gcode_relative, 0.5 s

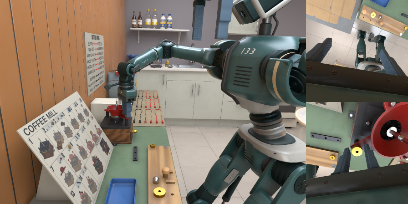R 496 -252 908, 0 -1 -100, 34 -94 1, 31. L 350 261 1249, 0 0 -100, 0 -100 0, 110. Base. Camera 533 688 1224, -16 -95 -26, -99 16 3

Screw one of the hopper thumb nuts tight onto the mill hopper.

T1 G91 G1 X-0.4 Y0.0 Z0.1 A0.0 B0.0 C58.0 S31.5
